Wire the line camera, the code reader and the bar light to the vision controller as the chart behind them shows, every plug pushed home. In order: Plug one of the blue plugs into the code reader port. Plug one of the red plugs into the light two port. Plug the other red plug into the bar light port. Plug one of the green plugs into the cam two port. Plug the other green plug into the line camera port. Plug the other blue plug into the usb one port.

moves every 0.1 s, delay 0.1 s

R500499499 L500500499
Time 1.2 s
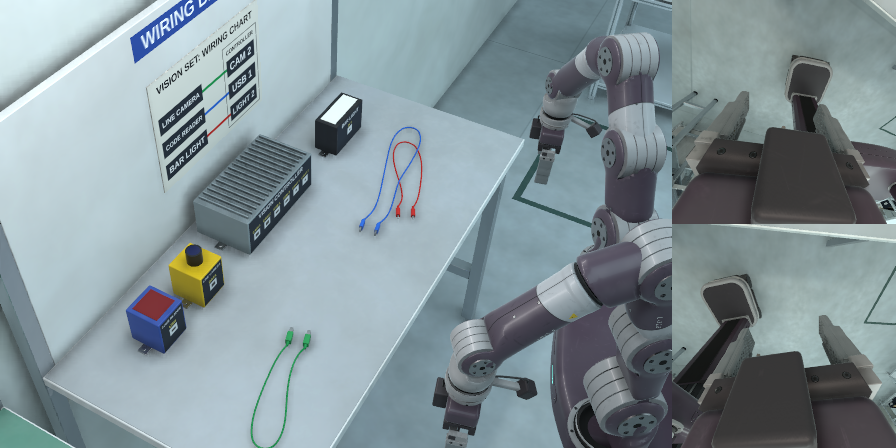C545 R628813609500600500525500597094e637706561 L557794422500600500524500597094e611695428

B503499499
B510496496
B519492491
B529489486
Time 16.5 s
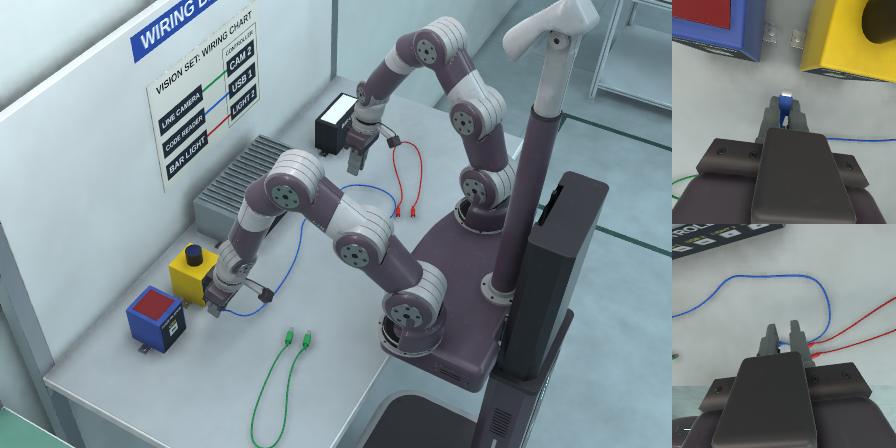C545 R521843639485599495549511587019e561731611 L443860538473595515548500588016e489744518

L499499501
L499500500
L499500500
hold
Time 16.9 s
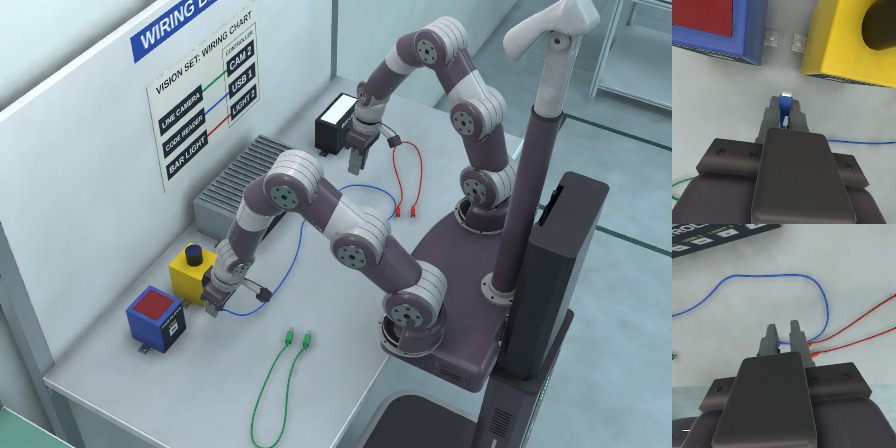C545 R521843639486599496549511587019e561731611 L442861538473595515548500588016e489744519

hold
L501499500
hold
hold
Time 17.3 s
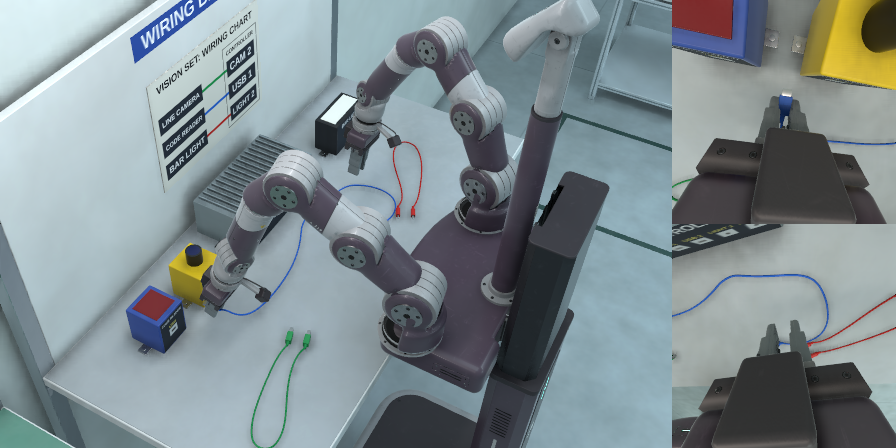C545 R521843639486599496549510587019e561731611 L442861538473595515548500588016e489744519

L495500491
L490501482
L486501476
L484502473
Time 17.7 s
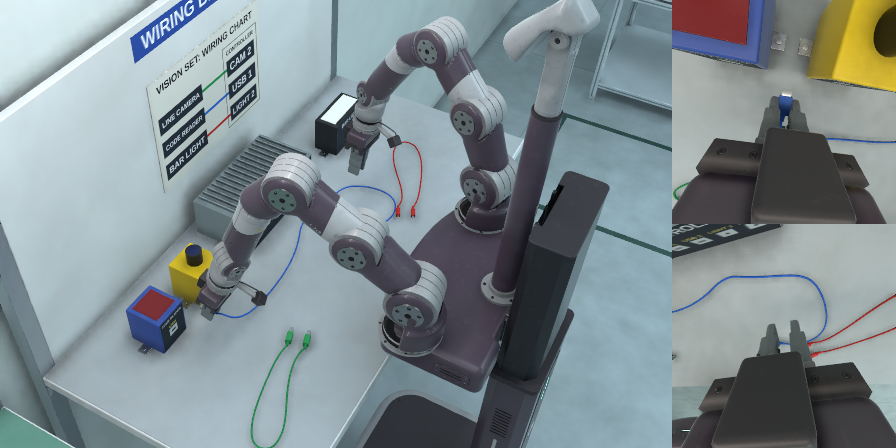C545 R521843639486599496549511587019e561731611 L439861535473595515548500588016e487745516

L484503473
L485503476499500501500
L487504482
L488505489
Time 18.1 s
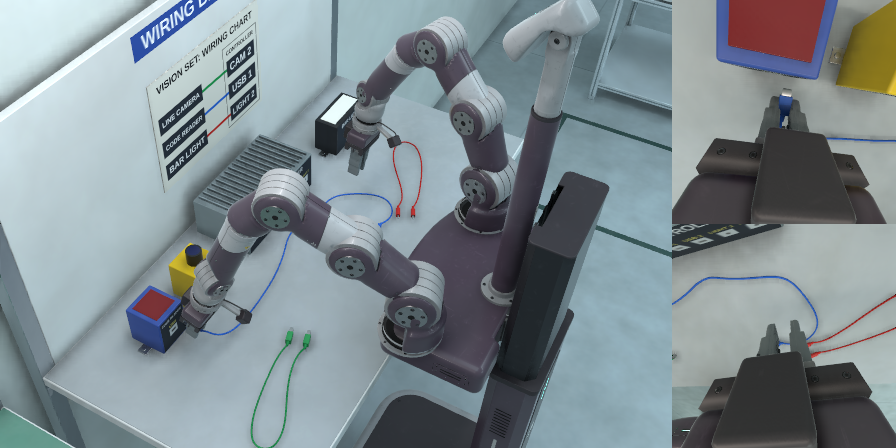C545 R521843639486599496549511587019e561731611 L432862524473595515548500588016e483748509

L492503495
L496501499
L499499501
hold
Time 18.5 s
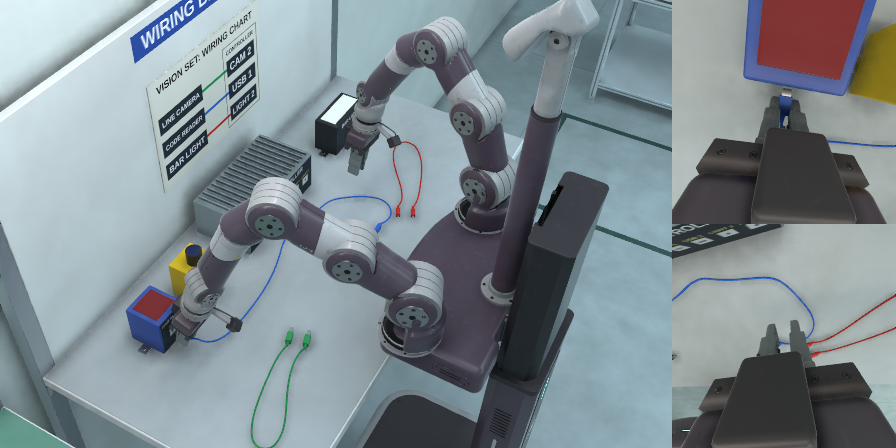C545 R521843639486599496549510587019e561731611 L428864521472595515548500588016e481750508

L501499500
hold
hold
L499499500
L497499501
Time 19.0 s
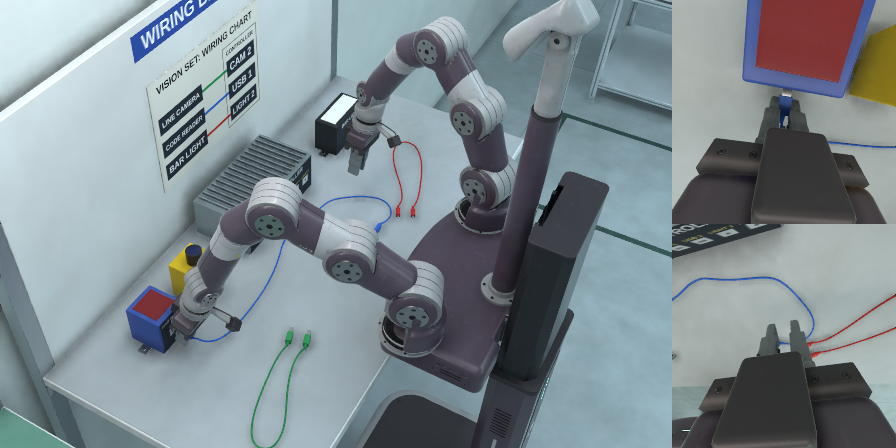C545 R521843639486599496549510587019e561731611 L428864521472595515548500588016e481751508

L497500502
L497499502
L496499502
L495499503
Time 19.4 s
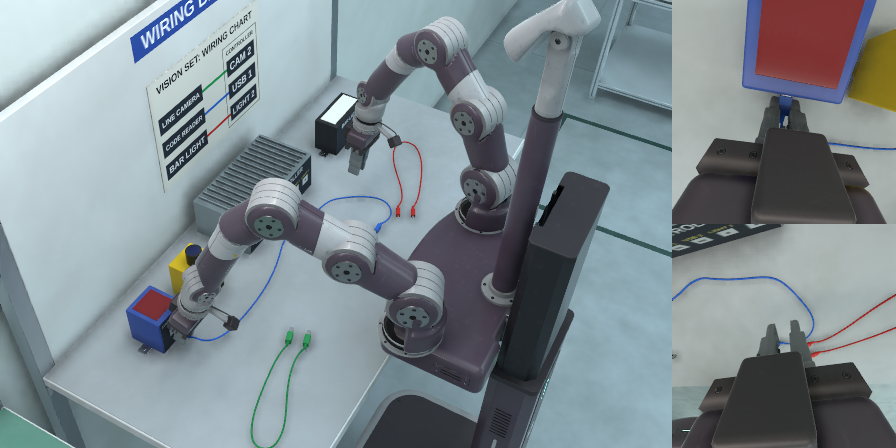C545 R522843639486599496549510587019e561731611 L426864522473595515548500588016e480751508

L495499502
hold
hold
L494499502
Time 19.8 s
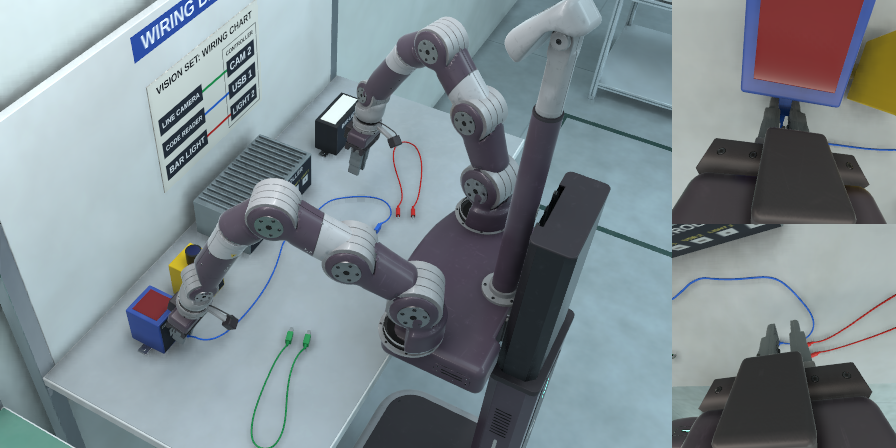C545 R522843639486599496549511587019e561731611 L426864523473595515548500588016e480752508

L491499503
L490499504
L489500505500499502500
hold
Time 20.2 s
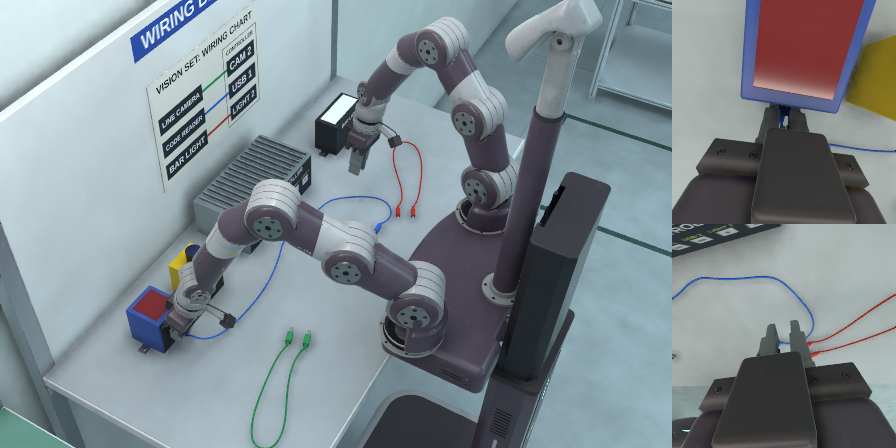C545 R522843639486599496549511587019e561731611 L425864523474595515548500588016e479753509

hold
hold
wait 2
L495499501
L499499499
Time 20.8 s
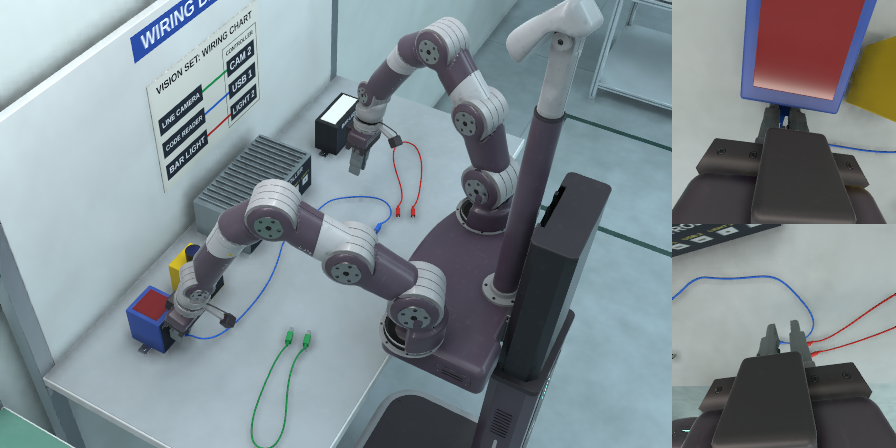C545 R522842639486599496549511587019e561731611 L425864523473595514548500588016e479753509

L500499499
L502499498
hold
hold
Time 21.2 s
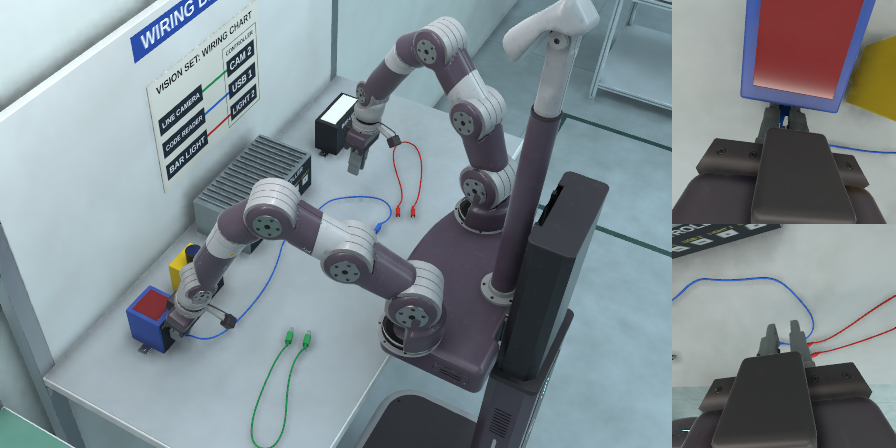C545 R521843639486599496549511587019e561731611 L425864523472595515548500588016e480752509

hold
R506502499501490500509 L502499498500500500511
R511504498501479500500 L502498498
R513506497501473501500e500501506 L505490497
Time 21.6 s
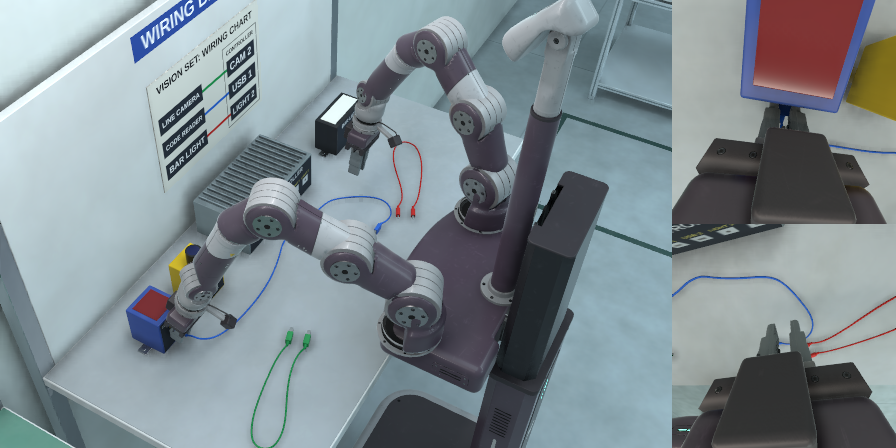C545 R522843639486599496543510590028e561731611 L425864523472595515548500588021e480752509

R514507498502469501500e500500507 L507481496500500500511e504493499
R516508499502468501500 L507478496
R516508498502468501500 L507482497
R515507497502468502500 L505489498
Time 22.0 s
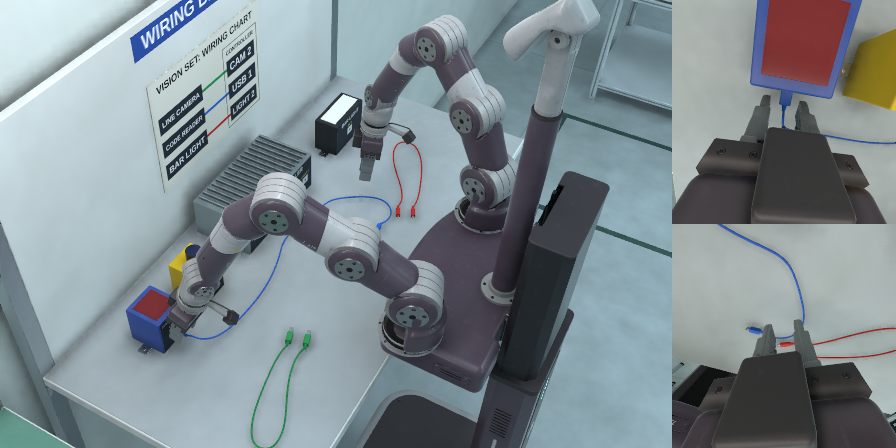C545 R528847638488599492500508600028e562732613 L427858522472595515548500588038e483747507

R515507497501468502500
R515507498501468501500
R515507498501468501500
R516507498501468502500
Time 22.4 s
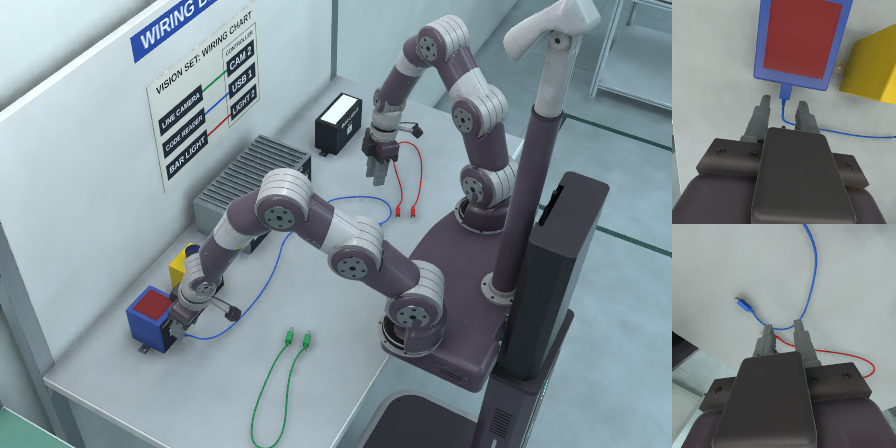C545 R534850637490599489453505588028e563733616 L428855521472595515548500588038e485745507

R517507497500468502500
R516507498500468502500
R516508498500468502500
R517513498500468502500
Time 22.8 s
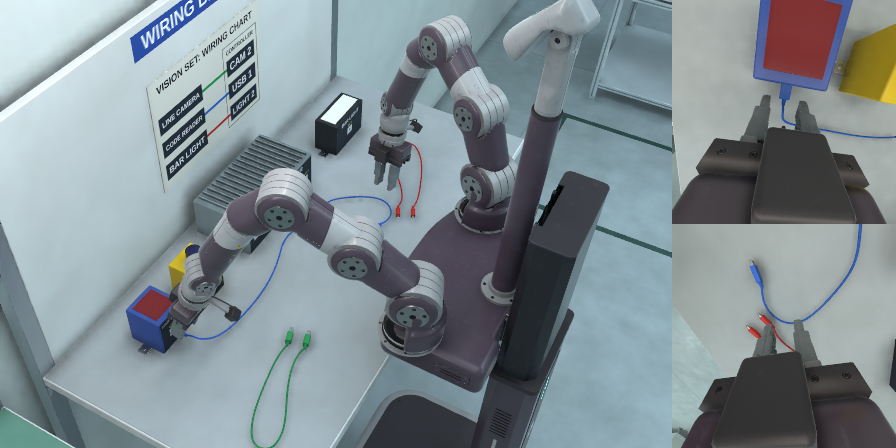C545 R541853636493599485417503555028e564735618 L428855521472595515548500588038e485745507

R518518497500469502500
R516521498500477501500
R513519499500487501500
R507512499
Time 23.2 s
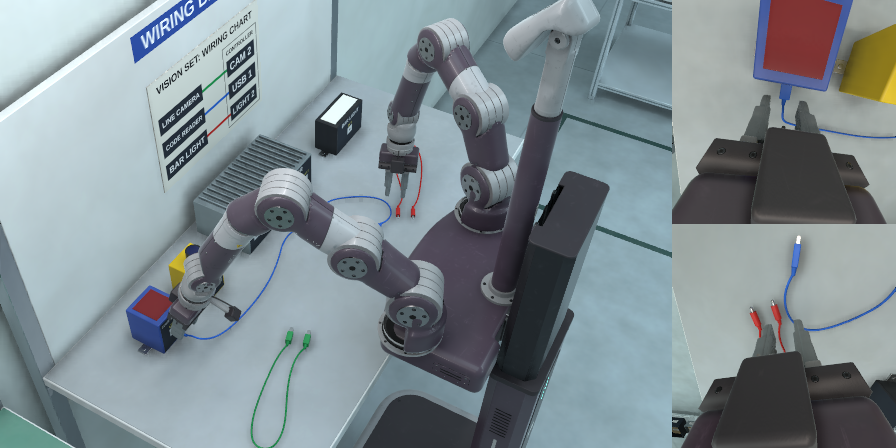C545 R548861635498599483401500515028e564740623 L428855521472595515548500588038e485745507

R503504499500499500500
hold
hold
R502505497500498500492
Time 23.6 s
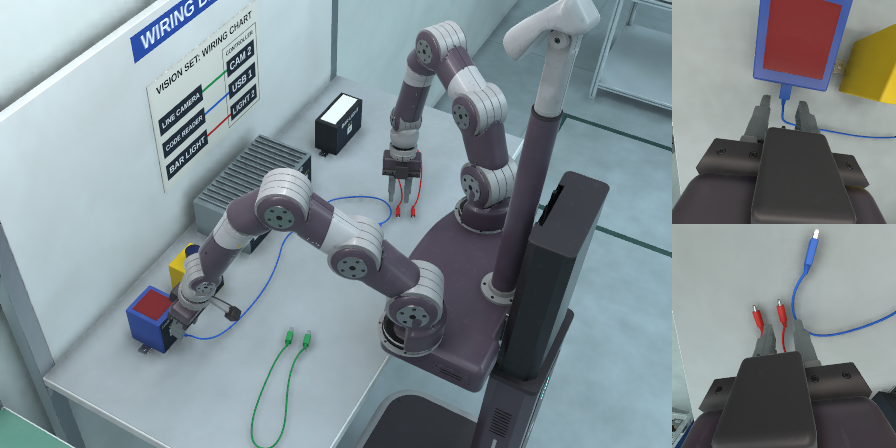C545 R550864635498598482400500510028e564742625 L428855521472595515548500588038e485745507

R503512494500497500500e492508508 Le500501499
R503514494501497500500
R502513496
R501510497500499500500
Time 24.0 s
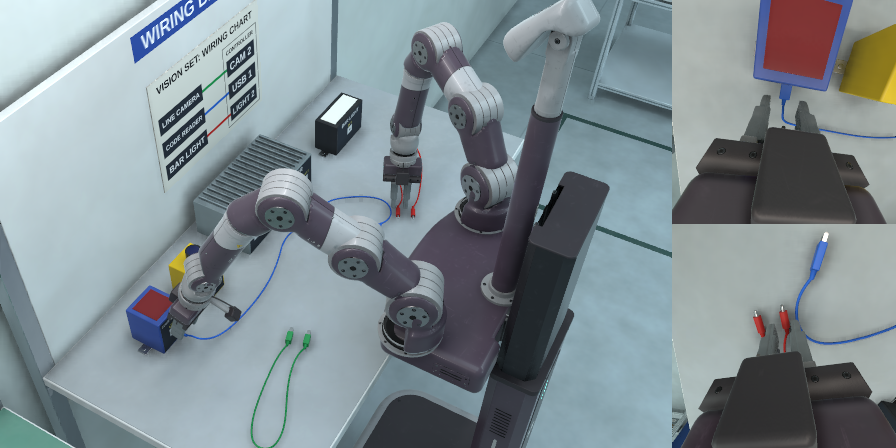C545 R551869633499598483400500506020e561745628 L428855521472595515548500588038e485745507

R501506497
R501503498
hold
hold
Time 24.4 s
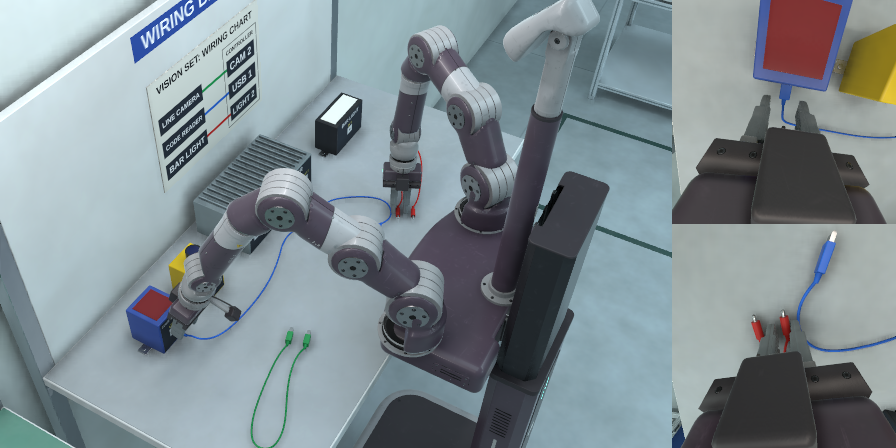C545 R551872633499599483400500505020e560747629 L428855521472595515548500588038e485745507

R501501499500500500495
hold
hold
hold
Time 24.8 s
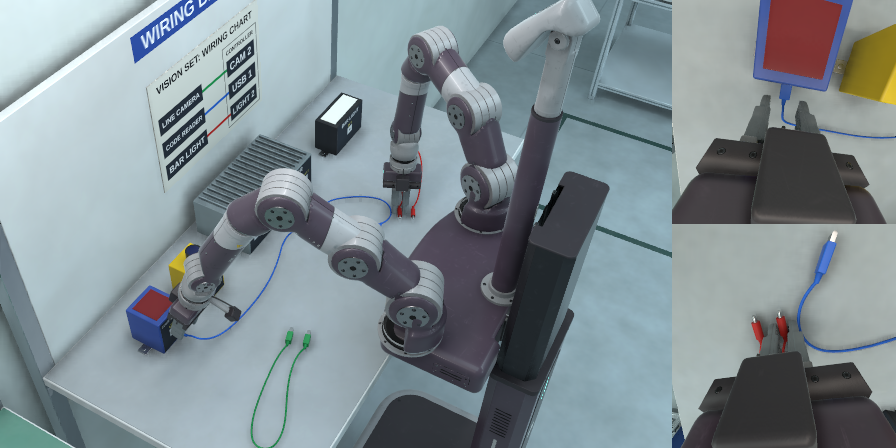C545 R551872632499599483400500505015e560748629 L428855521472595515548500588038e485745507

R501500500500500500485
hold
hold
hold
R498482502500502500500
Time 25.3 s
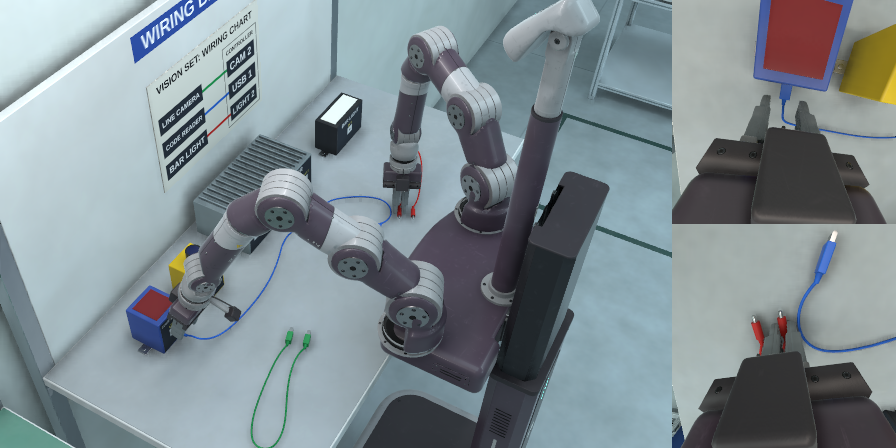C545 R551872632499599483400500505011e560748629 L428855521472595515548500588038e485745507

R494464505500505500500
R484456505500513500500
R474460505499522500500
R470475506499530500500
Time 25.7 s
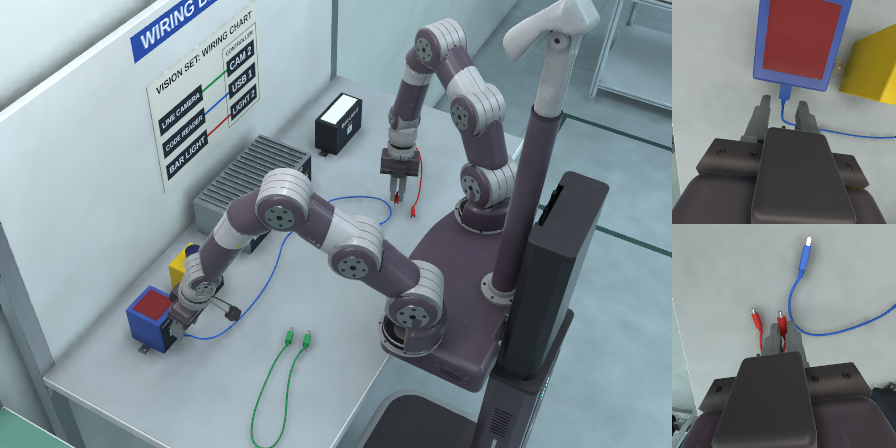C545 R547860634497599484401500515011e563738622 L428855521472595515548500588038e485745507

R470491506499535500500
R471500506500537500500
R472501506500537501500
R472501505500537501500
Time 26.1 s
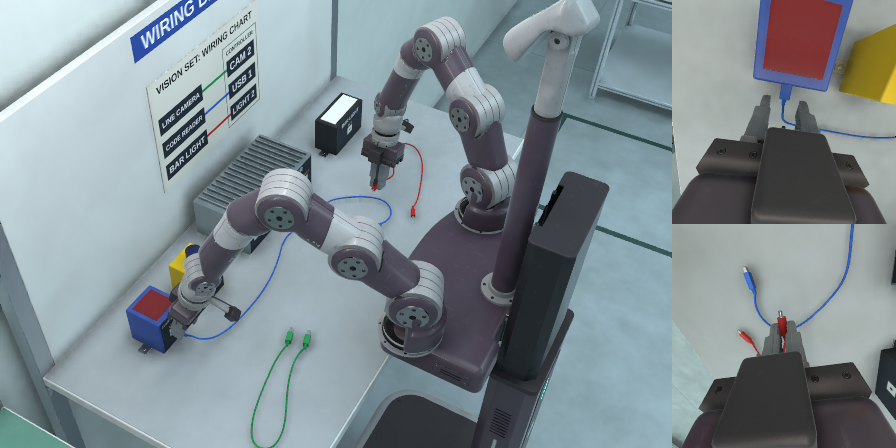C545 R534854637491599486421501561011e561736619 L428855521472595515548500588038e485745507

R472500506501537501500
R473501506501537501500
R473501506500538501500
R473501507500537501500
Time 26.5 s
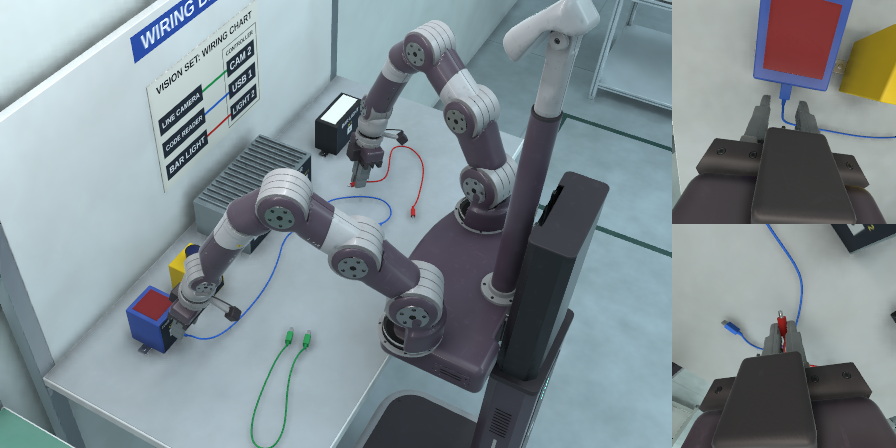C545 R522855640484599494465500594011e556738618 L428855521472595515548500588038e485745507

R473501507501537501500
R472503507501537501500
R470506507501535501500
R471512506500528500500
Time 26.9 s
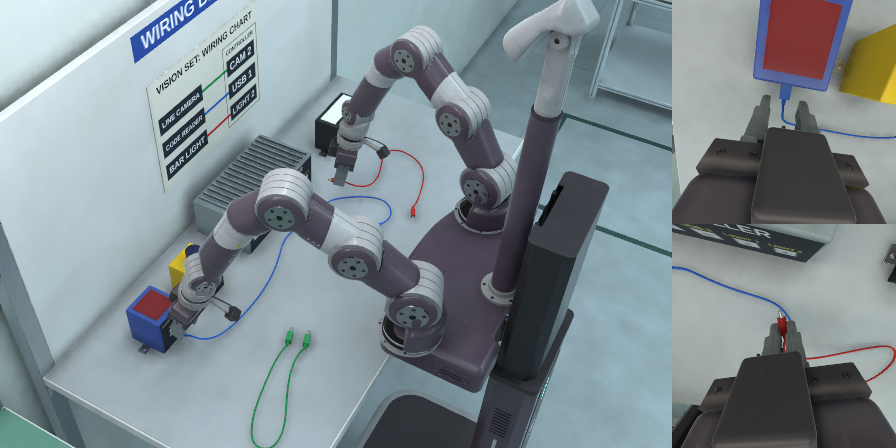C545 R510856643483598504521500598011e549741616 L428855521472595515548500588038e485745507

R475515505500519500500
R484510504501509501500
R494503502
R499500501500500501500
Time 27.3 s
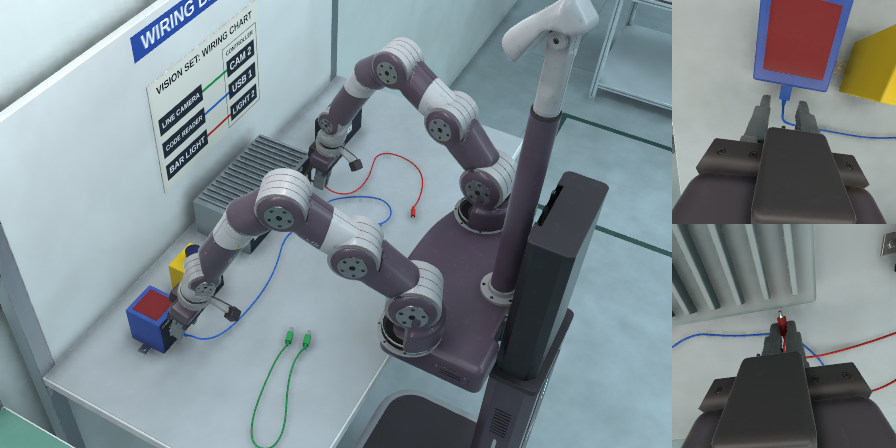C545 R499862645485598509549499587011e541748616 L428855521472595515548500588038e485745507

R499500501
hold
R500500501
hold
